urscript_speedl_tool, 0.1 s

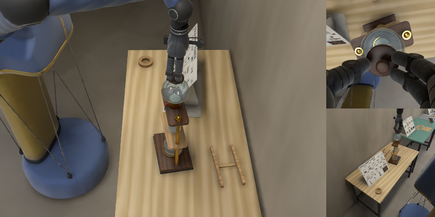R 52 908 965, -1 100 1, -23 1 -97, 32, tips 0 -28 177, 15 26 178, -15 27 178. Base. Camera 1421, 0 75 66, 100 -1 0

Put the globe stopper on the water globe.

speedl(in_tool([-0.010, 0.002, -0.049, 0.00, 0.00, 0.00]), a=5)
rq_move(201)
set_thumb([0.000, 0.000, 0.000])
set_index([0.000, 0.000, 0.000])
set_middle([0.000, 0.000, 0.000])
set_base([0.000, 0.000, 0.00])
